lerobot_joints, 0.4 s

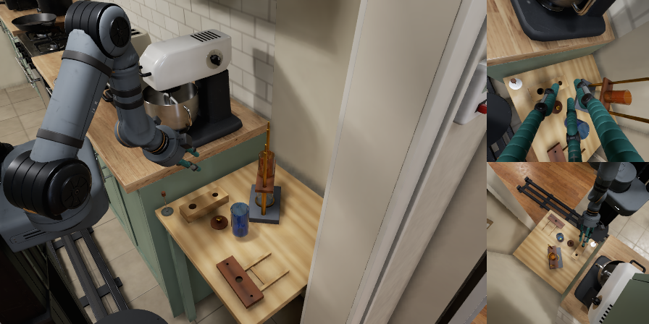R joints 81 -123 40 142 19 -48 102, 414 112 234, 52 37 -77, 62 46 64, 38. Torso joints 879. Base. Camera 184 -699 890, 35 70 -62, 89 -46 -1
{"j1.pos": 81.4, "j2.pos": -123.4, "j3.pos": 39.6, "j4.pos": 142.2, "j5.pos": 19.2, "j6.pos": -48.2, "j7.pos": 102.1, "grip.pos": 30, "t1.pos": 879.3, "forward.pos": 0.0, "left.pos": 0.0, "turn_left.pos": 0.0}

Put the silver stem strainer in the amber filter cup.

{"j1.pos": 87.7, "j2.pos": -122.9, "j3.pos": 47.1, "j4.pos": 143.6, "j5.pos": 1.1, "j6.pos": -59.4, "j7.pos": 101.3, "grip.pos": 30, "t1.pos": 879.5, "forward.pos": 0.0, "left.pos": 0.2, "turn_left.pos": 0.0}
